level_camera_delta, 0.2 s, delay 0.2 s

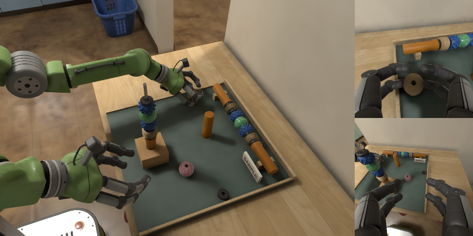R -88 503 285, 68 60 42, 52 0 -85, 53, tips 18 -34 146, 18 34 147, -18 34 147, -18 -34 147. L 82 689 708, 79 60 9, 12 0 -99, 17, tips 18 19 128, 18 -13 127, -18 -26 130, -18 26 130. Base. Camera 731, 1 76 65, 100 -1 0

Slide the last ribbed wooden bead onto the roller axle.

R500500500500500500501t500500500i500500500m500500500r500500500 L478443489500500500499t500500500i500500500m500509497r500491497
